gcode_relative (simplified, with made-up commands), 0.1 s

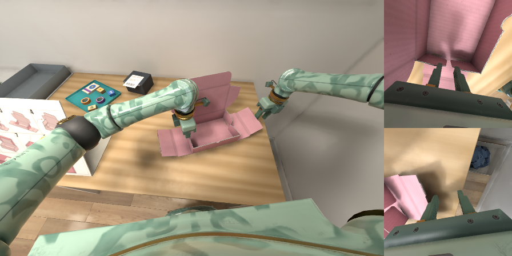R 518 -389 28, -1 11 -99, 19 -98 -11, 46. L 450 -17 70, 0 -1 -100, -98 -18 0, 29. Base. Head -6 57. Camera 165 -8 530, 55 -6 -83, -11 -99 0

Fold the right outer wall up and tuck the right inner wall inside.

T1 G91 G1 X-2.2 Y9.5 Z6.3 A6.5 B1.2 C0.1 S45.8
T2 G91 G1 X0.0 Y0.0 Z0.0 A0.0 B0.0 C0.0 S29.6
